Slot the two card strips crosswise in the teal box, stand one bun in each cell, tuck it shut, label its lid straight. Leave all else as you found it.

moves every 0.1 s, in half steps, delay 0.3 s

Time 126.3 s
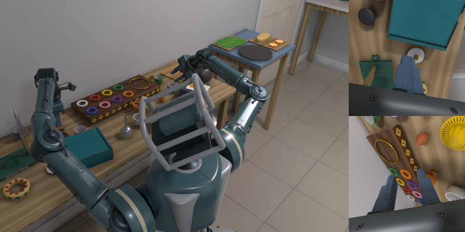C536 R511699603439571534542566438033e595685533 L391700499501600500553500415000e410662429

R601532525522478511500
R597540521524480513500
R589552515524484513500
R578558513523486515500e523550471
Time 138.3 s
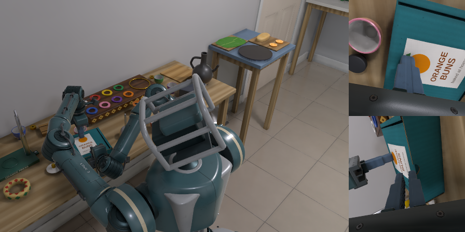C536 R425721485451542577522591464005e487662498 L407727514500600501553501415000e412671439

R502524500
R498530502 L500510500
R496532504 L502508498
R494528506 L506508492
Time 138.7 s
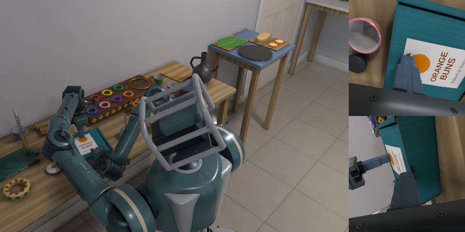C536 R425725485451542577522591465000e486664498 L407727514500600500553500415000e412672439

R494520506 L511508482
R496512504 L517508473
R498506504 L521508467
L523508465e487482468
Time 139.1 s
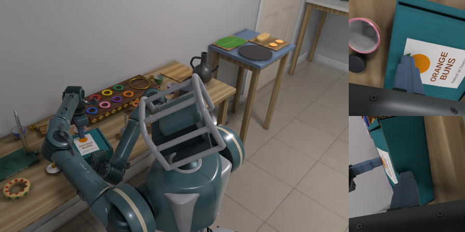C536 R424730486451542577522591465000e484667497 L408727513500600501553501415000e411671438

L523508463
L525508461
L525508461
L525508461
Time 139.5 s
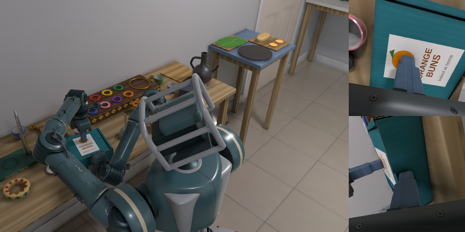C536 R424731486451541577522591465000e484667497 L412727506500600501553501415000e408667431

L523506463
L521502467
L519498471
L513490480
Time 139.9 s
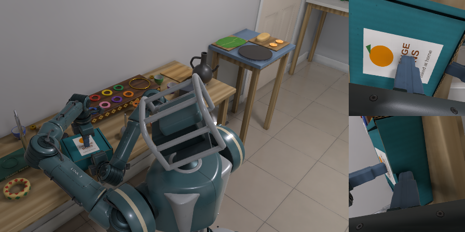C536 R424731486451542577522591465000e484667497 L417727499500600501553501415000e405665425

L506482490
L502484496e506486496
L500490500
hold
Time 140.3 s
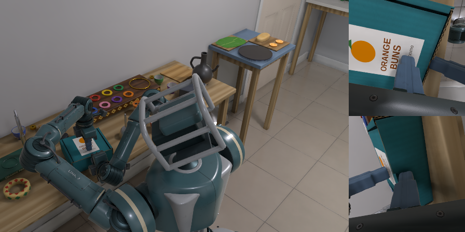C536 R424731486451542577522591465000e484667497 L419726494500600500553500415000e404664421

L500498500
hold
hold
R502500500 L496496496500500500540
